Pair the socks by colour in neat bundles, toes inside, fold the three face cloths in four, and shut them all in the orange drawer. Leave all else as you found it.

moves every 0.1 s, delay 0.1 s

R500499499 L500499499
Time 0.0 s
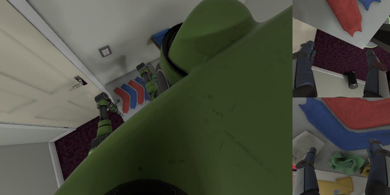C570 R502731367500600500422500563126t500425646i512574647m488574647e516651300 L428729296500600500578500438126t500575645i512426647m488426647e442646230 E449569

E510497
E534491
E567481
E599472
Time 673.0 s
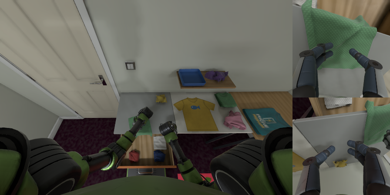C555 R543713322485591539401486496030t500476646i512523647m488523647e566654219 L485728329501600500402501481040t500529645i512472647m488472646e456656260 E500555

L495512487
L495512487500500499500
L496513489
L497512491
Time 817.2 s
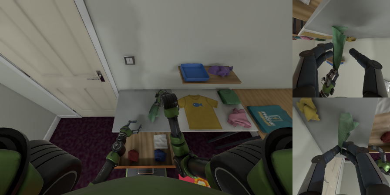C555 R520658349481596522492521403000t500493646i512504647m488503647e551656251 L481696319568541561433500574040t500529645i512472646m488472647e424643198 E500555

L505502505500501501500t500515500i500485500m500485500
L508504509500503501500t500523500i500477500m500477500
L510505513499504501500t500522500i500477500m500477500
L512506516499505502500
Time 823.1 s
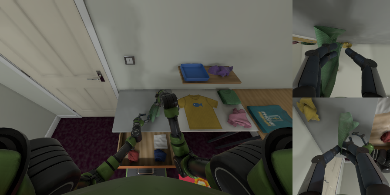C555 R520658349481596522492521403000t500493646i512504647m488503647e551656251 L501709344556547568423500563019t500519646i512482646m488483647e433655230 E500555

L511501510500498500500
L510501511
L509500511
L508500510500499500500
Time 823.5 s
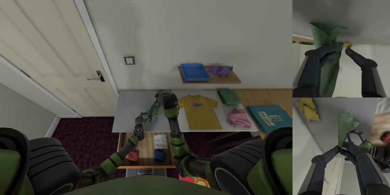C555 R520658349481596522492521403000t500493646i512504647m488503647e551656251 L504709347555547569421500562019t500519646i512482646m488483647e436656235 E500555

L507500509
L506500507
hold
hold
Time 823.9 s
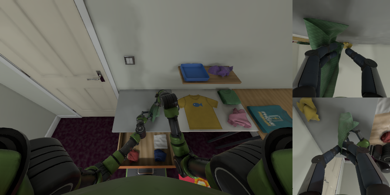C555 R520658348481596522492521403000t500493646i512504647m488503647e551656251 L506709350555547570421500561019t500519646i512482646m488483647e438656237 E500555

hold
hold
hold
hold
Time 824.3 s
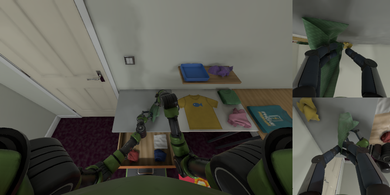C555 R520658348481596522492521403000t500493646i512504647m488503647e551656251 L507709351554547570421500561019t500519646i512482646m488483647e438656237 E500555

hold
hold
hold
Lt500495500i500505500m500505500
hold
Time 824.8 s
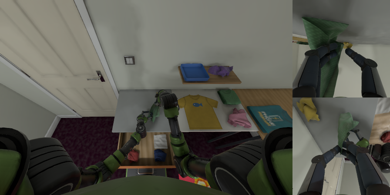C555 R520658348481596522492521403000t500493646i512504647m488503647e551656251 L507709351554547570421500561019t500519646i512482646m488483647e438656237 E500555

Lt500495500m500505500
Lt500495500i500505500m500505500
Lt500495500i500505500m500505500
Lt500495500i500505500m500505500
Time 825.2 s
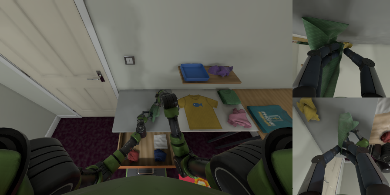C555 R520658349481596522492521403000t500493646i512504647m488503647e551656251 L507709351554547570421500561007t500512646i512488647m488488647e438656237 E500555

Lt500494500i500505500m500506500
Lt500495500i500505500m500506500
Lt500494500i500505500m500506500
Lt500494500i500506500m500506500
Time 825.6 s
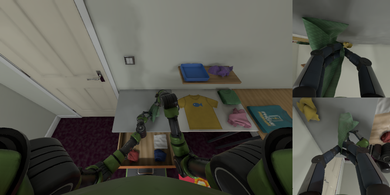C555 R520658348481596522492521403000t500493646i512504647m488503647e551656251 L507709351554547570421500561000t500507646i512493647m488494647e438656237 E500555

Lt500496499i500507499m500506499
Lt500494497i500505498m500506497
Lt500488494i500510495m500511495
Lt500483492i500513494m500514494
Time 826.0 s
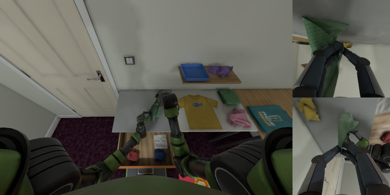C555 R520658348481596522492521403000t500493646i512504647m488503647e551656251 L507709351554547570421500561000t500507647i512494648m488494649e438656237 E500555

Lt500482492i500514494m500515494
hold
Lm500514493
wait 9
R500499502 L494497502500501502500
R500499506 L488494506499502504500
